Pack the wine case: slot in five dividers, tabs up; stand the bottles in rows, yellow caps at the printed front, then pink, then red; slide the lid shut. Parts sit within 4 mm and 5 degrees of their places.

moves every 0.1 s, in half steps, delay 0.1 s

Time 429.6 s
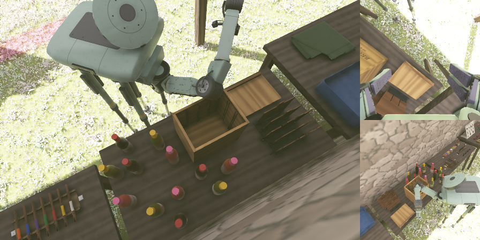C567 R547703440500600500536500593120e520685366

hold
R500496500
R500484500e500484500
R500470500e500468500
R500456500e500458500
R500448500e500454503
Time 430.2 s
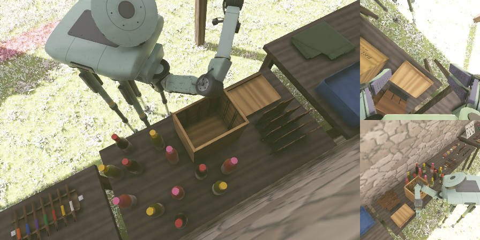C567 R547697440500600500536500593120e520679366

R500448500e500452503
R500454500e500454500
R500458500e500456500
R500456500e500456500
R500456500e500456500
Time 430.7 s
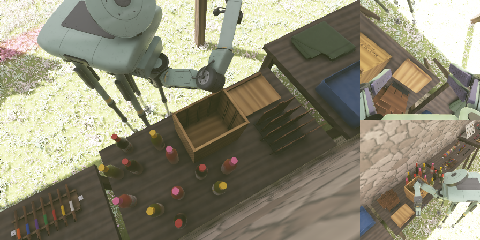C567 R547684440500600500536500593120e520667366

R500456500e500456500
R500460500e500458500
R500464500e500460497
R500476500e502468496
hold
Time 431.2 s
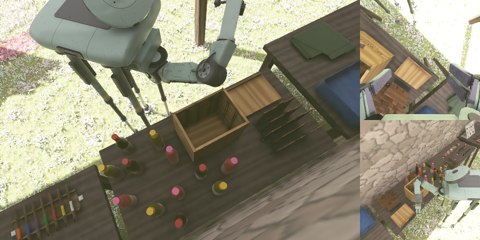C567 R547675440500600500536500593120e520657366

hold
hold
hold
hold
hold
B500502497
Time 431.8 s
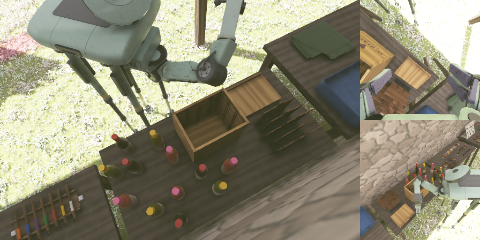C567 R547675440500600500536500593120e520656366

B500506491
B500510485
B500513481
B500516476
B501520470
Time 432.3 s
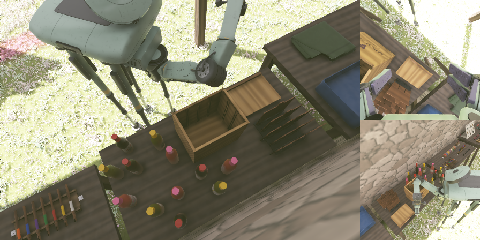C567 R549675438500600500540500592120e519656364

B501523464
B501526460
B501529457
B501532452
R501500502 B501534449
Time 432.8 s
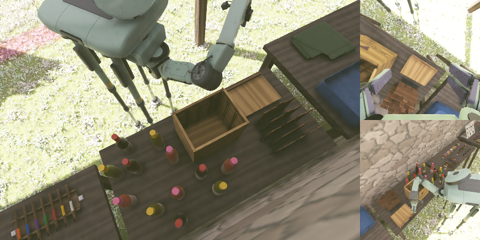C567 R555674429500600500553500585120e513656361

B502536445
B502539440
B502540438
B502542436
B503544433
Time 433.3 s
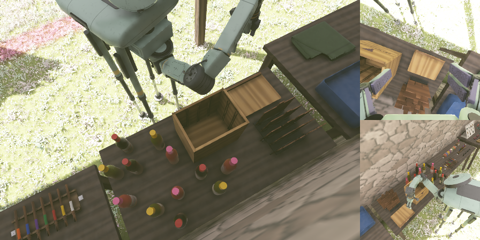C567 R560674416500600500569500572120e505656357

B503545433
B503546431
B503546429
B503546429
B503547428
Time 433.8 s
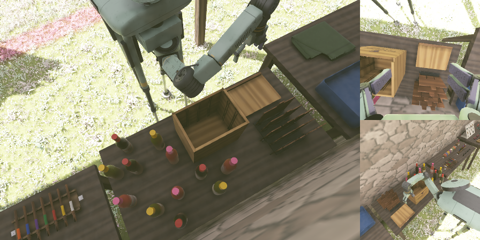C567 R563674398500600500585500552120e495656355

B503546430
B503546430
B503545432
B502544434
B502542437
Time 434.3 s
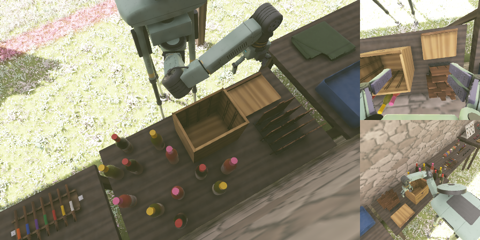C567 R561674380500600500596500529120e484656356

B502540439
B502539440
B502535446
B502533449
B502532452
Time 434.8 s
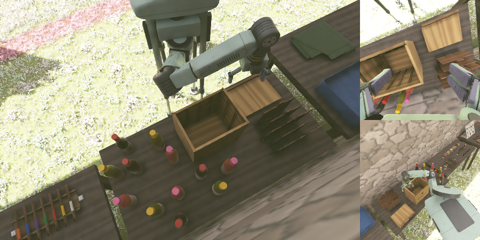C567 R556674366500600500600500508120e476656358

B501528457
B501526461
B500522466
B500519471
B500516476
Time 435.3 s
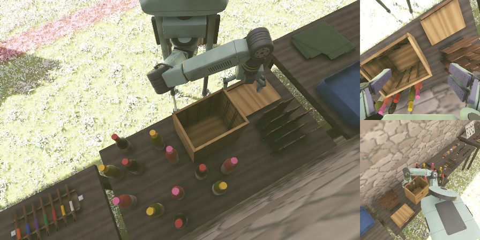C567 R551674357500600500600500493120e471656361

B500512481
B500509486
B500505492
hold
hold
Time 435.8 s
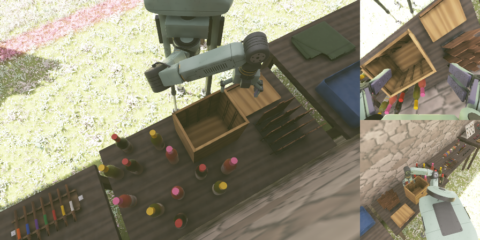C567 R549674354500600500599500488120e469656362

R512500499500502500460
R530500497503506500460
R558500494504512499460
R580500490509518498460
R599502488510526497460
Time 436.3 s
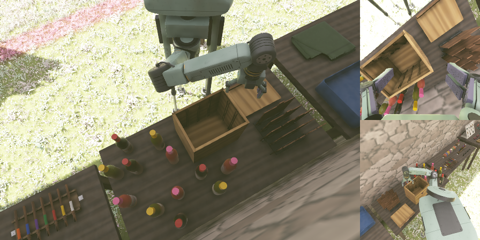C567 R557674353500600502598500482106e479654361

R608506487512532496460
R603512488512534493460
R600518490514536492460e578518484
R594526489514536492460e570534480
R588534491513536490461e557534482
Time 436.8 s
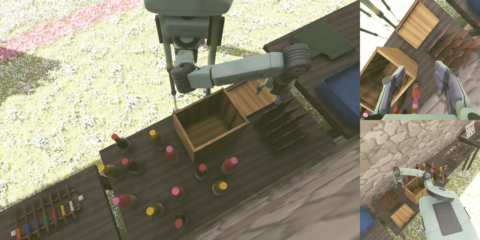C567 R583677350506599514589501454061e501656357

R583542490512536489500
R580548490512536489500
R577556490510536490500
R574564492509536488500
R571574492510536487500
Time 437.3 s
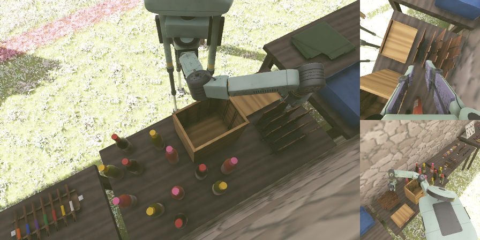C567 R605689348520596520570501428026e511664354

R571580492509536486500
R568586491508532487500
R564584492506526488500
R548566494504518492500
R529546496501510494500
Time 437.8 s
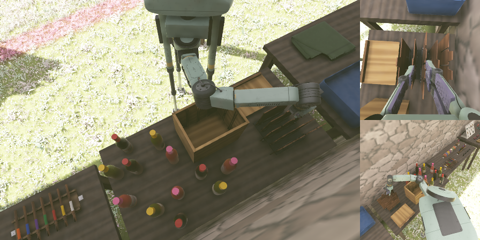C567 R622710346534592520548501412026e515675350

R513526498
R506518498
R504510499500500500500
R501506502
hold
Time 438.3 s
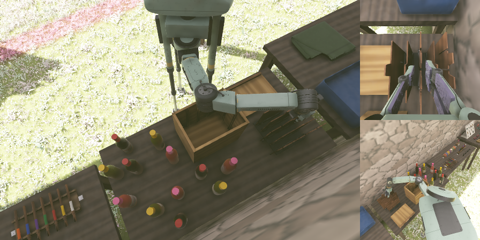C567 R626716345536591519545500411026e516677350

R500502500
hold
hold
R501508502
R502520506
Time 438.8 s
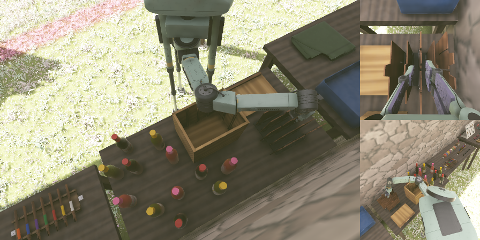C567 R626717345536591519545500411026e516678350

R501542504
R501558502
R500564500
R500560500
R500546500
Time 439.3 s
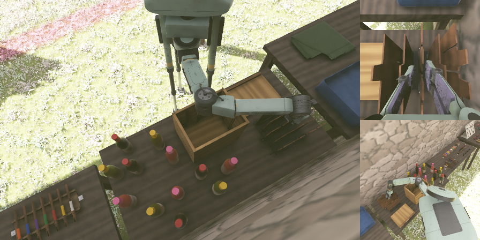C567 R626731346536591519546500411026e515684348

R500528500
R500512500
hold
hold
R500500500
R500500500500500500474
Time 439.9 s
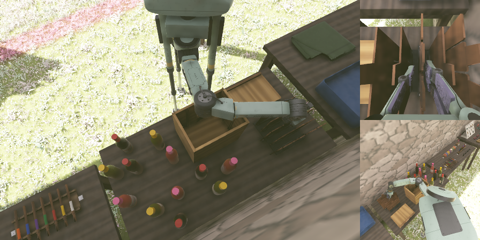C567 R626735346536591519545500411026e515686347

hold
hold
hold
hold
hold
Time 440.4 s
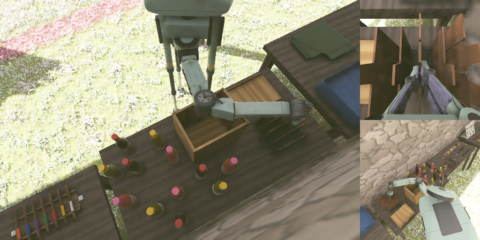C567 R626735346536591519546500411004e515686347

hold
hold
R500498500
R500486500
R500472500
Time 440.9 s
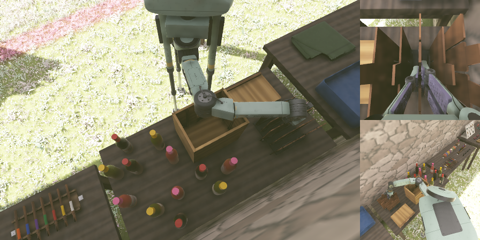C567 R626734346536591519546500411003e515686347

R500450500
R499434498
R493412498
R486400495
R470398487
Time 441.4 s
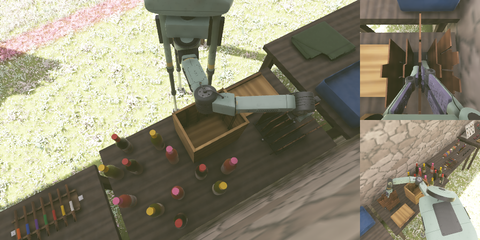C567 R625715345536591519545500411003e515677350

R456402481
R445406476500500497500
R442406476e470478503
R442408476e478482504
R442408476e480472510
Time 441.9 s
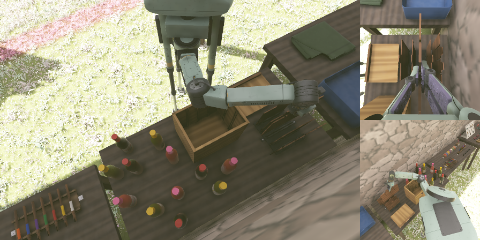C567 R611690340537591519545500411003e508669351

R437410480502500499500e472464513
R431418482
R419424486
R414434492
R406446498502500499500
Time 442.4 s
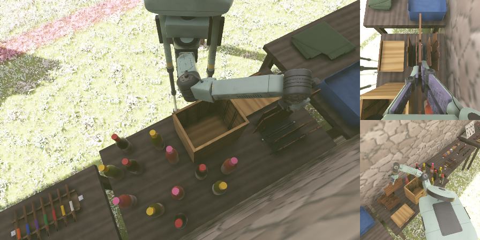C567 R591669335538590519545500411003e497661355

R398458504
R392474509
R392484516502498499500
R393496521
R388502524
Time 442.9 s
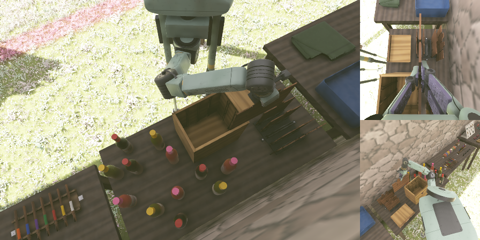C567 R564662338540590519546499411003e474661358

R389506526503500500500
R389506526e403516538
R391506525e407516542
R391506525502500499500
R394506525
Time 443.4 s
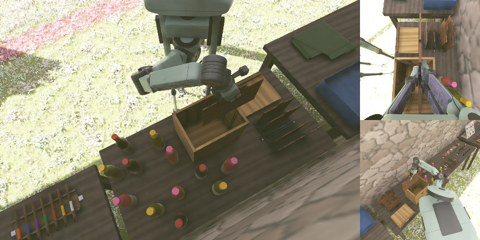C567 R535663345541589520545499411003e449667367

R397508522
R420508517e446514541
R450510513e462504533
R472510506e476498525
R485510504e484496519
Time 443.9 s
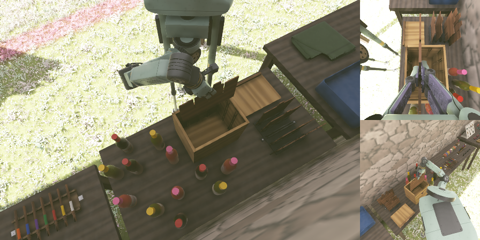C567 R516665349541589520545500411003e436671376

R493508500e489490518
R497506500e492488516
hold
hold
hold
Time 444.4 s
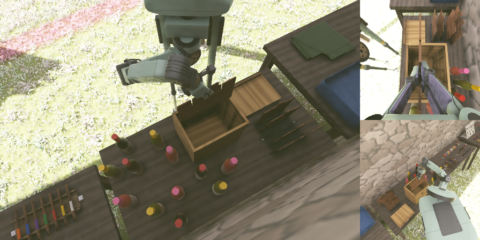C567 R516666349541589520545500411003e434669379

R503504500
R504510499500498500500
R503516500
R500516500
R493514498
R491512494
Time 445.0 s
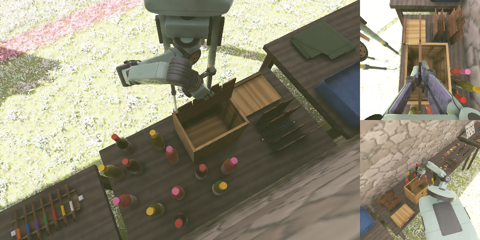C567 R516670349540589521546500411003e434671378

R492514496
R499518498500500503500
R507524502498500507500
R511530504494500509500
R510536507
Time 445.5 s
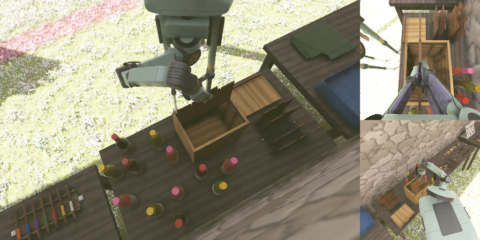C567 R516675349538590520546500411003e433673378

R506542505498500504500
R504550502
R503554500
R501562502
R501566502e480538507
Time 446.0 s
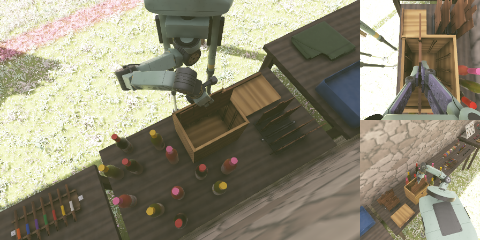C567 R517688350536592519546500411003e429680379

R500576500e478540511
R500584500
R500590500
R500590500
R501592502
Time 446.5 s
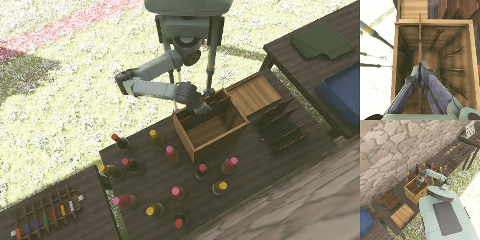C567 R517709350536591519546500411003e425693381

R501590502
R501586502
R501576502
R500556500
R500536500
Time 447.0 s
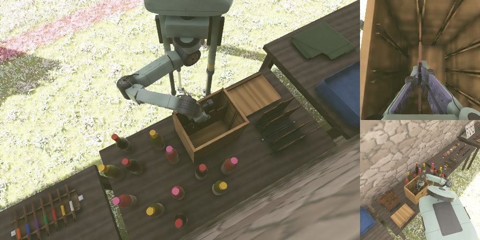C567 R517731350536591519546500411004e422706383

R500518500
hold
hold
R500500500500500500520
hold
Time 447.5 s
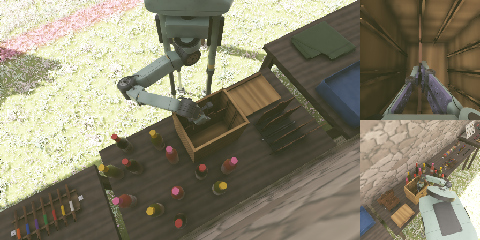C567 R517734350536591519546500411003e422707383

hold
R500500500
hold
hold
R500492500
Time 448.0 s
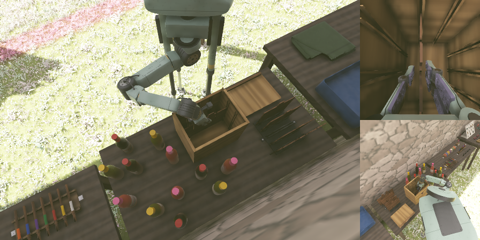C567 R517735350536591519546500411026e422707383

R500480500
R500458500
R500430500
R503410498
R510402497
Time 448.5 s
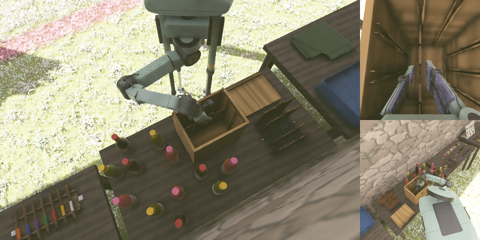C567 R517723350536591518546500411026e424699381

R528414494
R554436489
R581458484
R600470480
R609478478e578454441
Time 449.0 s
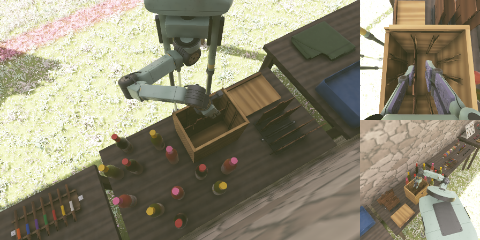C567 R530706347536592519546500411026e436686370

R612480479
R613482477
R610488477
R610494477
R612498476
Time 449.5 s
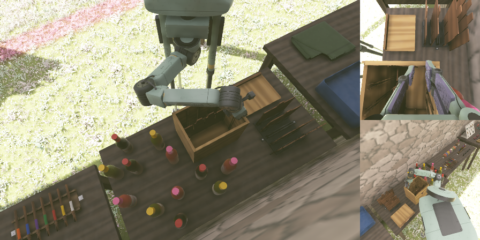C567 R560701342535591519546501411026e460676356

R612504476
R614510475
R612514476
R610518477
R610524477
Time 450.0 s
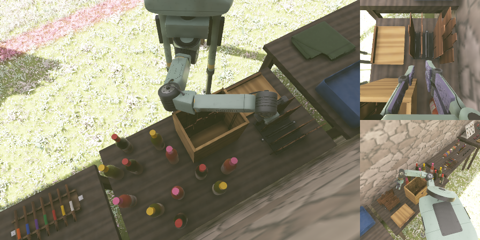C567 R589702336536591519546501411026e488675349

R610530477
R609532475
R609530475
R609530475
R606532478
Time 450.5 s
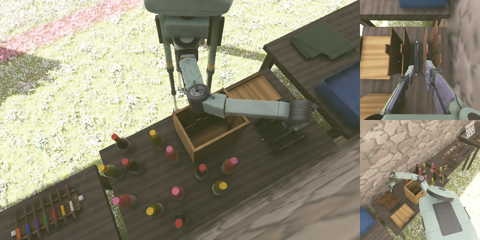C567 R618709330536591520547501411026e518678350

R590530480
R565526484
R539520488
R518516494
R506512495
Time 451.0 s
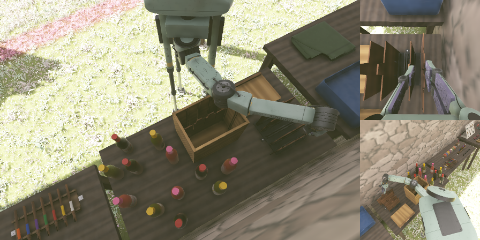C567 R636715327536591519546500411026e536681356

R502508496
R502506499
hold
hold
hold
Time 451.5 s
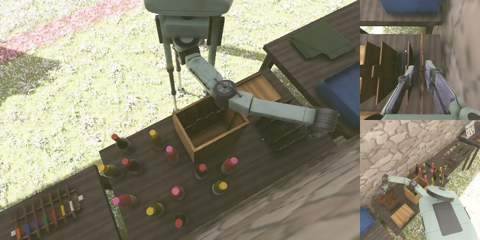C567 R636716326536591519546500411026e536682356

hold
R500508497500502500500
R500520497
R500542497
R500558500
R500566500
